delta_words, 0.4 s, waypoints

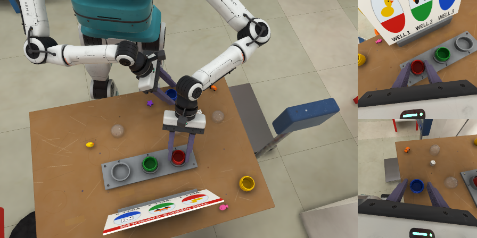R 54 891 514, 59 81 -5, -8 0 -100, 67. L 79 886 264, -5 84 -55, -100 0 8, 47. Base. Camera 925, 8 91 41, 100 -9 0

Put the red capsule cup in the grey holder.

R right 0 tipaway 0 close 23 L right 0 open 21 B500500500
